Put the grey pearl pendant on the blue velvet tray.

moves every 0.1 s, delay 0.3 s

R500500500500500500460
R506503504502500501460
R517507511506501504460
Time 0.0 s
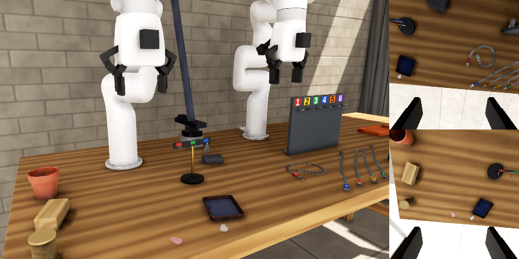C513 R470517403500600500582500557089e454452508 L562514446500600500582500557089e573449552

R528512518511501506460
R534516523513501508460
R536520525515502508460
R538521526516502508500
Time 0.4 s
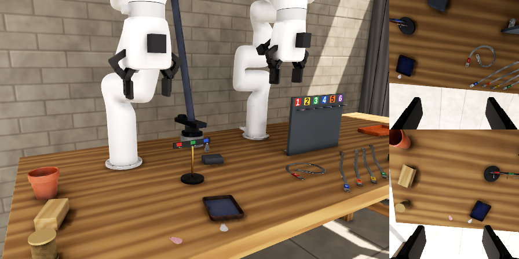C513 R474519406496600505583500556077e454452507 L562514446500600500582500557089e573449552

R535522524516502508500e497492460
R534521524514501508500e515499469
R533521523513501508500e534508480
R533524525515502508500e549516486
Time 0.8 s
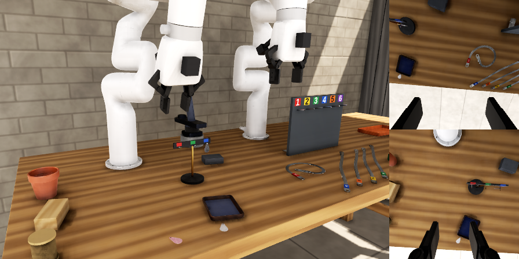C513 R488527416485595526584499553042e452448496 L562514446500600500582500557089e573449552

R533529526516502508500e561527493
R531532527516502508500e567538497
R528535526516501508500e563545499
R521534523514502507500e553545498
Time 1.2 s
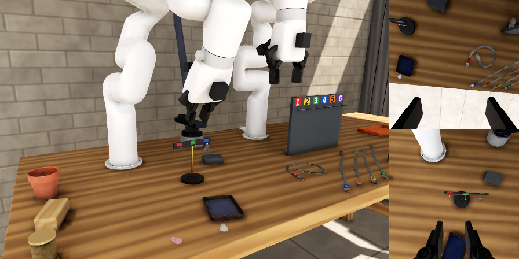C513 R502536427474586544586500551033e465451487 L562514446500600500582500557089e573449552

R515532520512502507500e541542498
R508527515510502505500e529534497
R502519510507501503500
R499509504
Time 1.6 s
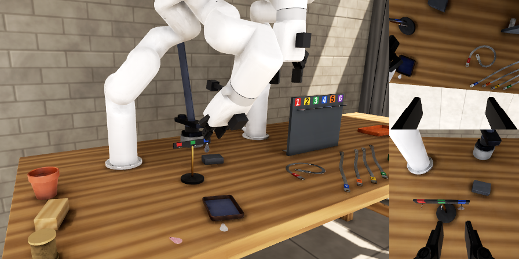C513 R512549437465571561587500549033e489467487 L562514446500600500582500557089e573449552

hold
R499500500500500500500
R500500500
R500501500
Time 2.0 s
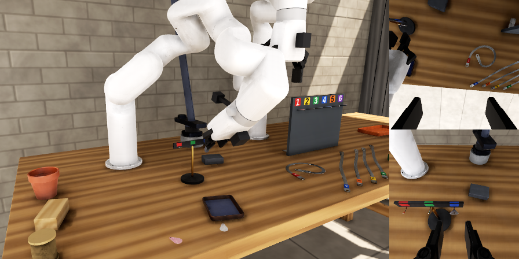C513 R513555441463564567587500549033e497477486 L562514446500600500582500557089e573449552

R499505503
R496511507
R495515510
R495514510500501500500
R496512510
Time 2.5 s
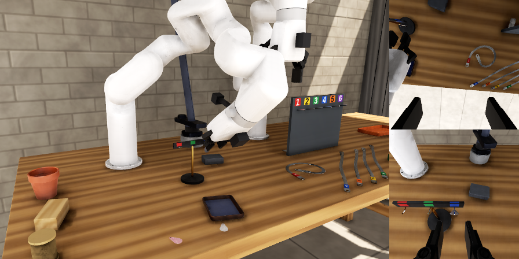C513 R512557442463564567587500549033e497477487 L562514446500600500582500557089e573449552

R495510509
R497507507
R498505505
R499502502
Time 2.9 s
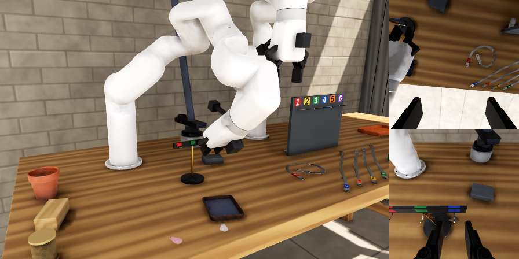C513 R510562446463564567588500548033e498478490 L562514446500600500582500557089e573449552

R499501501
hold
hold
R500500500500500500481
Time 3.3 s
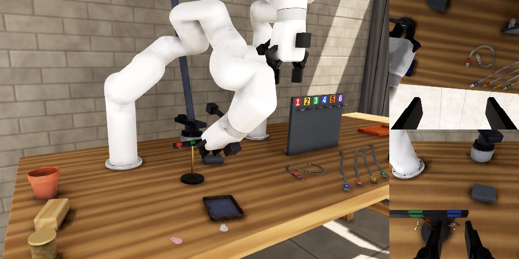C513 R509564447463564567588500548033e497478492 L562514446500600500582500557089e573449552

hold
hold
hold
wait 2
R500500500500500500493
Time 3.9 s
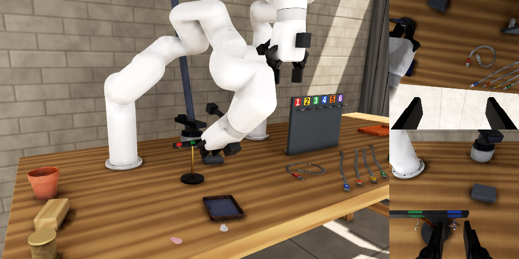C513 R509564448463564567588500548026e497478492 L562514446500600500582500557089e573449552

hold
hold
R501499499497500498500
R501499498493500496500
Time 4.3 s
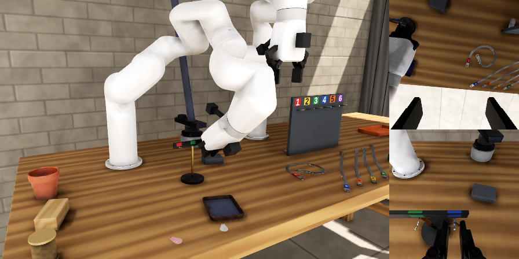C513 R509564448463564567588500548017e497478492 L562514446500600500582500557089e573449552

R501498497491500496500
R501499498491500496500
R502498498491500495500
R501498498491500495500e488491516
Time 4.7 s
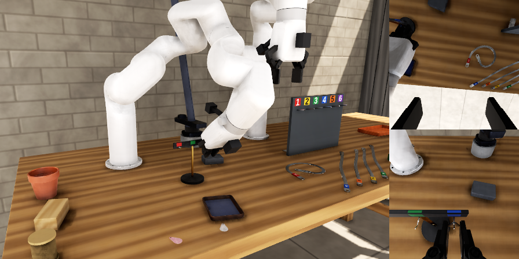C513 R510564447466569563588500548017e496477494 L562514446500600500582500557089e573449552

R501498497491500496500
R501498497491500496500
R502498498491500496500
R501497497491500496500
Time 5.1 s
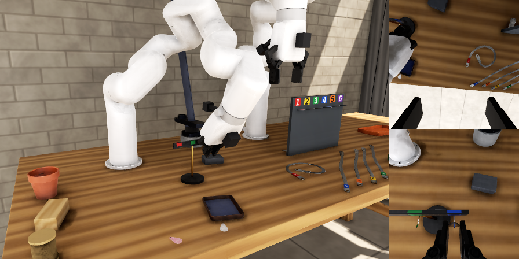C513 R510563446471579554588499548017e492474501 L562514446500600500582500557089e573449552

R501498497491500496500
R502497496491500496500
R502497496491500495500
R503497495490500495500
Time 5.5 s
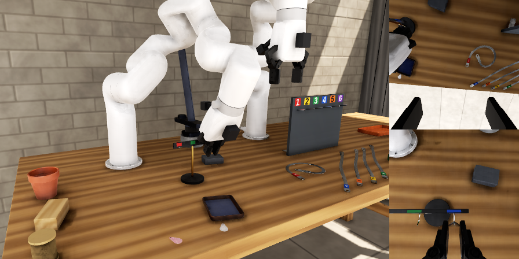C513 R511562445476587544588500548017e487472508 L562514446500600500582500557089e573449552

R503498494488500494500
R504497494488500494500
R502498495492500496500
hold
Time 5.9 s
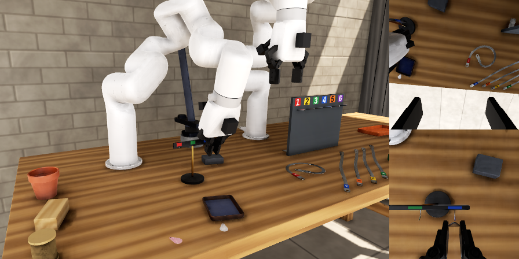C513 R512561443483593532588500548017e483472515 L562514446500600500582500557089e573449552

hold
hold
R502501488497500499500
R503503474493500497500
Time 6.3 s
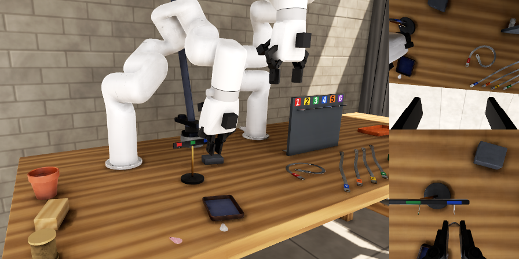C513 R513561441488597523588500548017e479474522 L562514446500600500582500557089e573449552

R504506461490500495500
R504510453488500493500
R502514449486500493500
R500517450486500493500
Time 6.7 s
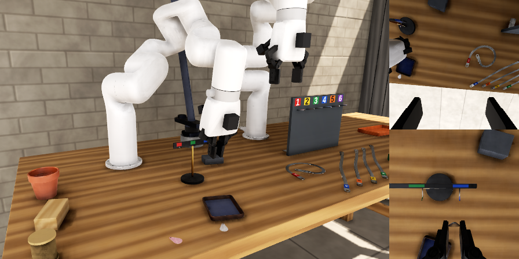C513 R514561435490598518588500548017e481474520 L562514446500600500582500557089e573449552

R500519456486500494500
R499520461487500494500
R500522470489500494500
R499522475491500495500
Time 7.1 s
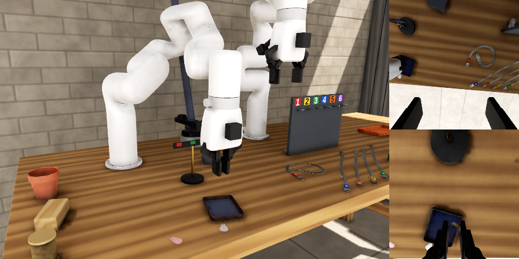C513 R515567415500600501588500548017e488476514 L562514446500600500582500557089e573449552

R500521483493500497500
R499518489
R500515495498500499500
R500511498
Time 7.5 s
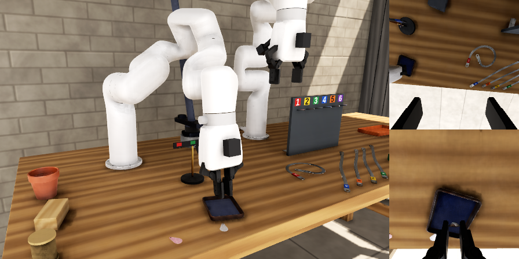C513 R516576403507599487588500548017e493480509 L562514446500600500582500557089e573449552

R501506500
hold
R500500499
hold
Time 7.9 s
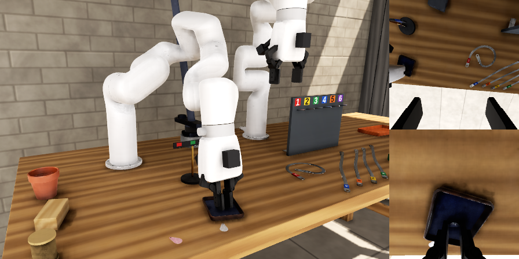C513 R516582401508599485588500548017e496483507 L562514446500600500582500557089e573449552

hold
R500500501500500500513
hold
hold
hold
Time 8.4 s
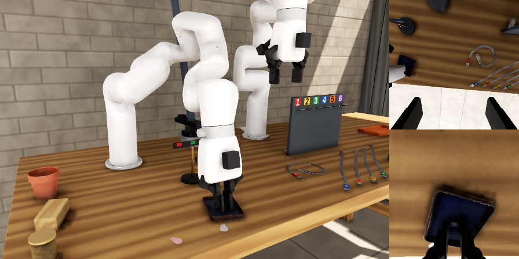C513 R516582400508598485588500548017e496483507 L562514446500600500582500557089e573449552

hold
hold
R500494499
R500483499
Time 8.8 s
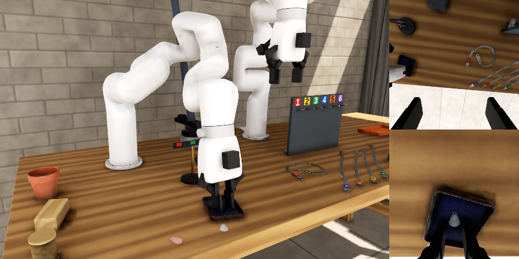C513 R516582401508598485588500548029e496483507 L562514446500600500582500557089e573449552

R502470496e493493506
R503460494e492491504
R504456490e493491501
R503460489
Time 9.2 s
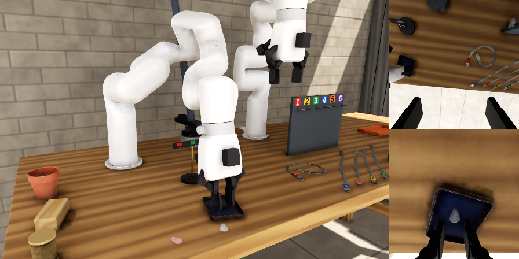C513 R516579400508598485588500548030e495482507 L562514446500600500582500557089e573449552

R503473492
R502487495
hold
hold
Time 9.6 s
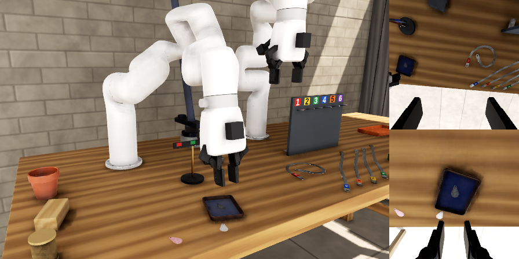C513 R517563397509598484588500548030e492478508 L562514446500600500582500557089e573449552

hold
hold
hold
hold
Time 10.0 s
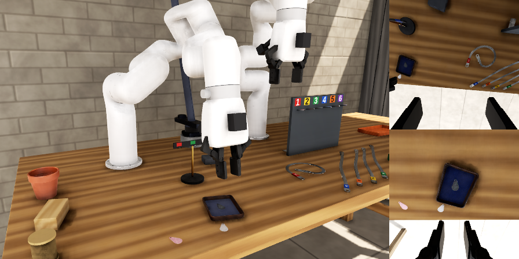C513 R518559396508598485588500548030e492477507 L562514446500600500582500557089e573449552

hold
hold
hold
hold
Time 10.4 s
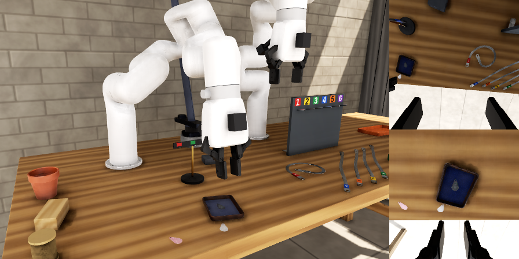C513 R518559396508598485588500548030e492477507 L562514446500600500582500557089e573449552

hold
hold
hold
hold
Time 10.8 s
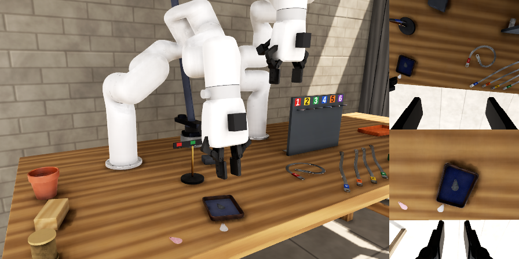C513 R518559396508598485588500548030e492477507 L562514446500600500582500557089e573449552

done
